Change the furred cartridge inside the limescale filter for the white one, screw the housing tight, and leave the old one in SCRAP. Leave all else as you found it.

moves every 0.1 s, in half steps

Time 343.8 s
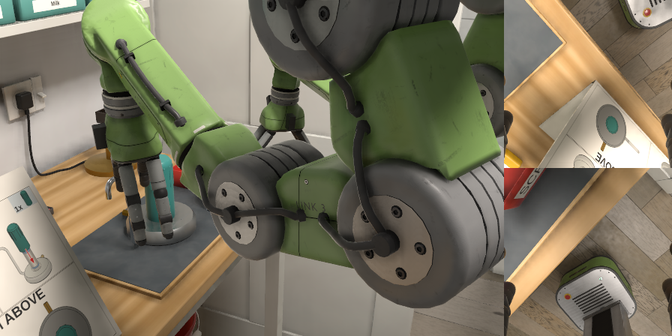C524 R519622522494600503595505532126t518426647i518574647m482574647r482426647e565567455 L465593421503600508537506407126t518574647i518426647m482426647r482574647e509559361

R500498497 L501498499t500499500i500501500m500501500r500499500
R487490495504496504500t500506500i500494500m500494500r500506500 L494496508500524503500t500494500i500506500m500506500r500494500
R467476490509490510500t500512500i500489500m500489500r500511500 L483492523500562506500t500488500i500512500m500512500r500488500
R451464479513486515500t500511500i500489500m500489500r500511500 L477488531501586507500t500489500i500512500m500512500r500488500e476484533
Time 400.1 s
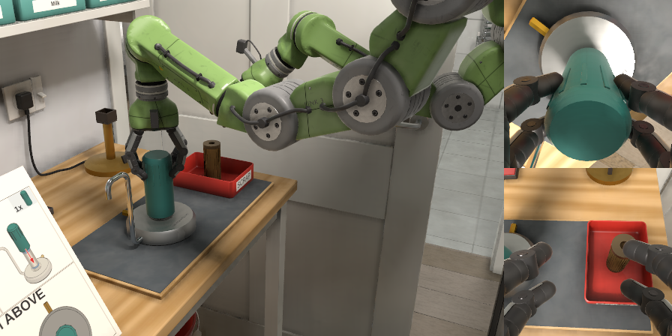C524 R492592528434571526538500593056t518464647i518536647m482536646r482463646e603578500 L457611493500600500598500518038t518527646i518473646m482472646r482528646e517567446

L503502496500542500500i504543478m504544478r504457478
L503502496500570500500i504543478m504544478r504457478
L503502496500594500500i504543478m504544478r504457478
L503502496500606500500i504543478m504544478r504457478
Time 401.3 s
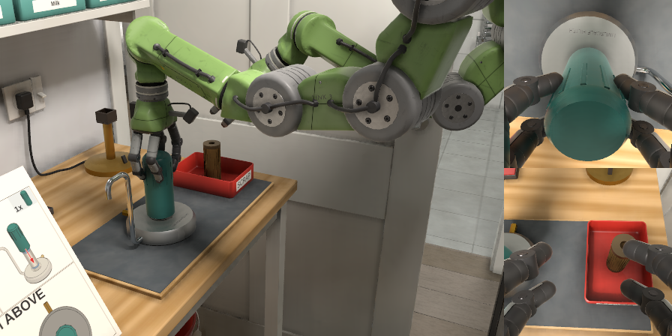C524 R492592528434571526538500593056t518464647i518536647m482536646r482463646e603578501 L458611492500600500455500411038t519527646i518473646m482472646r482528646e518561445

L501502497500608500500i504543478m504544478r505457478
L502502499500608500500i505543477m504544477r505457478
L502502499500610500500i505543478m505544477r505457478
L502502499500610500500i505543478m505544478r505457478
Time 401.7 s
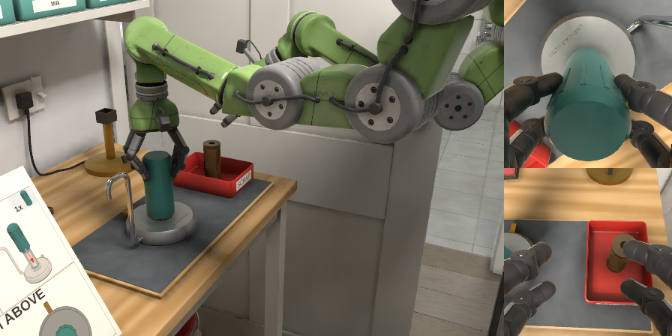C524 R492592527434571527538500593056t518464647i518536647m482536646r482463646e603578501 L457611492500600500404500472038t519527646i518473646m482472646r482528646e518558445

L502502499500608500500i505543478m505544478r505457478
L502502499500608500500i505543478m505544478r505457478
L502502499500608500500i505543478m505544477r505457478
L504502498500608500500i505543478m505544477r505457478
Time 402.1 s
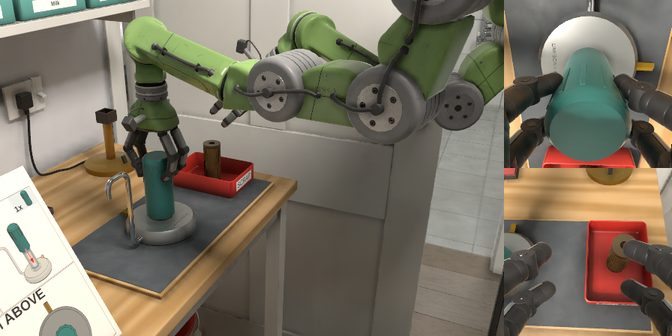C524 R492592527434571526538500593056t518464647i518536647m482536646r482463646e603578501 L457611492500600500414500551038t519527646i518473646m482472646r482528646e518555445

L504502498500610500500i505543478m505544478r505457478
Re498502501 L504502498500610500500i505543478m505544478r505457478e499476503
L504502498500608500500i505543478m505544478r505457478
L504502498500608500500i505543478m505544478r505457478e498492501
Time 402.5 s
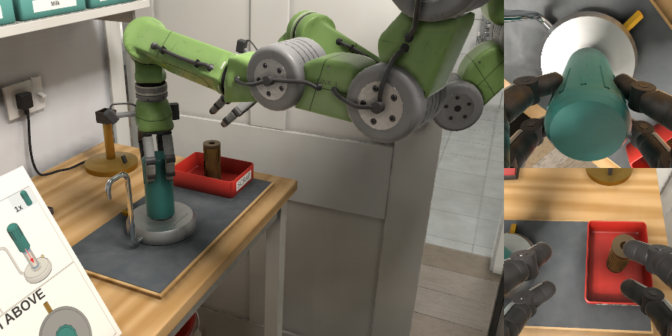C524 R491592528434571527538500593056t518464647i518536647m482536646r482463646e603578501 L457611492500600500479500598038t519527646i518473646m482472646r482528646e518550445

L504500498500608500500i505543478m505544478r505457478
L504500498500608500500i505543478m505544478r505457478e498500501
L504500498500608500500i505543478m505544478r505457478
L504500498500608500500i505543478m505544478r505457478e498500501
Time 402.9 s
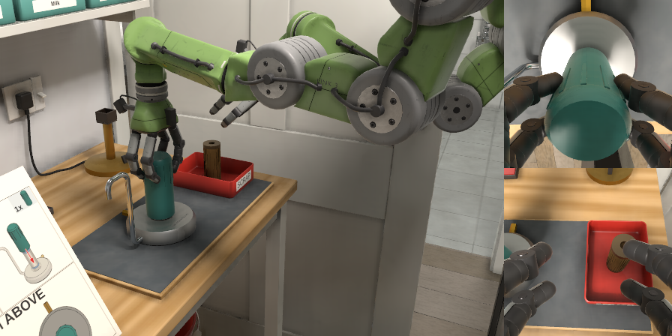C524 R491592528434571526538500593056t518464647i518536647m482536646r482463646e603579501 L457612493500600500557500582038t519527646i518473646m482472646r482528646e519550445

Re500494500 L504500498500608500500i505543478m505544478r505457478e498504501
L503500496500602500500i505543478m505544477r505457478
L503500496500596500500i505543477m505544477r505457478
Re498502501 L503500496500574500500i505543478m505544478r505457478e498468501
